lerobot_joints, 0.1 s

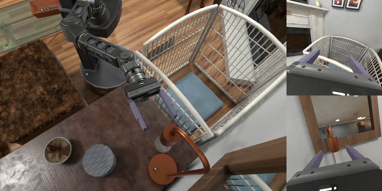R joints -85 -57 -84 67 13 -32 83, 494 -897 428, 53 -84 11, -85 -53 0, 90. L joints -8 -13 -25 142 104 27 28, 523 210 261, 85 -40 -34, -44 -90 -6, 110. Torso joints 579. Camera 441 -1070 928, -1 44 -90, 99 13 6
{"right_j1.pos": -85.3, "right_j2.pos": -56.7, "right_j3.pos": -84.0, "right_j4.pos": 66.8, "right_j5.pos": 12.8, "right_j6.pos": -31.9, "right_j7.pos": 83.3, "right_grip.pos": 82, "left_j1.pos": -8.3, "left_j2.pos": -12.5, "left_j3.pos": -25.0, "left_j4.pos": 142.1, "left_j5.pos": 104.5, "left_j6.pos": 27.3, "left_j7.pos": 28.2, "left_grip.pos": 100, "t1.pos": 579.3}

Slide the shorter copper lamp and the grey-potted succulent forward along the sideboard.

{"right_j1.pos": -85.2, "right_j2.pos": -56.6, "right_j3.pos": -84.1, "right_j4.pos": 67.0, "right_j5.pos": 12.7, "right_j6.pos": -32.0, "right_j7.pos": 83.4, "right_grip.pos": 82, "left_j1.pos": -7.8, "left_j2.pos": -12.3, "left_j3.pos": -24.5, "left_j4.pos": 142.1, "left_j5.pos": 104.8, "left_j6.pos": 27.4, "left_j7.pos": 28.0, "left_grip.pos": 100, "t1.pos": 582.3}
